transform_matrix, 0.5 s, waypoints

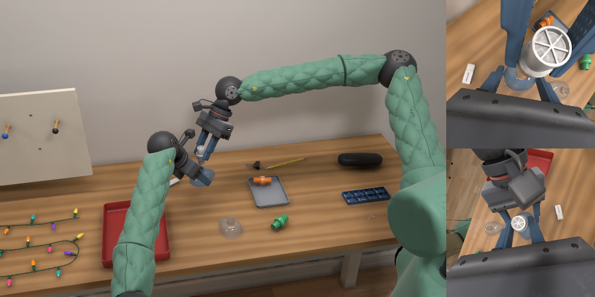R 758 -356 195, 22 50 -84, 91 -41 0, 30. L 765 -344 114, -23 -54 -81, -92 39 0, 68. Camera 169 696 1029, 36 -74 -56, -90 -43 -1
right matrix: 0.341 0.914 0.222 0.758 0.766 -0.407 0.499 -0.356 0.546 0.000 -0.838 0.195; gripper: 0.030
left matrix: -0.313 -0.923 -0.225 0.765 -0.747 0.386 -0.542 -0.344 0.587 -0.002 -0.810 0.114; gripper: 0.068

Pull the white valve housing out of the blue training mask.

right matrix: 0.339 0.914 0.222 0.732 0.766 -0.405 0.498 -0.461 0.546 0.001 -0.838 0.098; gripper: 0.018
left matrix: 0.081 -0.995 0.054 0.763 -0.805 -0.097 -0.585 -0.399 0.588 0.004 -0.809 0.072; gripper: 0.052
